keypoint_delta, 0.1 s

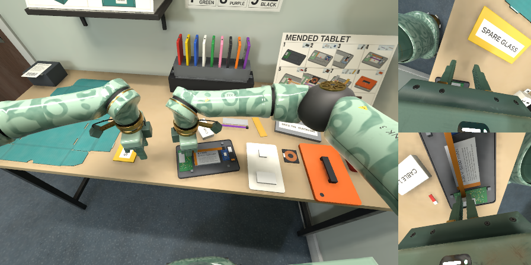R -35 494 313, 0 100 1, 14 1 -99, 10. L -177 464 299, 1 100 1, -14 -1 99, 40. Base. Head -4 52. Camera 535, 0 78 62, 100 0 0

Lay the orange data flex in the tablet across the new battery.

R501506502501499489498499509 L500500500 E500500
